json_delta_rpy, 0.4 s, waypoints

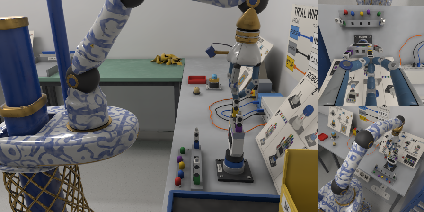R 551 -130 1041, -7 6 -100, 56 83 1, 6, tips 0 -12 146, 9 7 147, -7 4 145. Base. Camera 378 -903 1311, -7 93 -37, 100 6 -4

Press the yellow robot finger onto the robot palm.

{"arm": {"position": {"x": -0.1, "y": 0.2, "z": -6.5}, "grip": 0.00, "thumb": {"thumb_x": 0.0, "thumb_y": 11.5, "thumb_z": -5.5}, "index": {"index_x": -15.0, "index_y": -10.5, "index_z": -10.0}, "middle": {"middle_x": 12.0, "middle_y": -7.5, "middle_z": -8.0}}, "base": {"forward": 0.1, "left": 0.0, "turn_left": 0.0}}
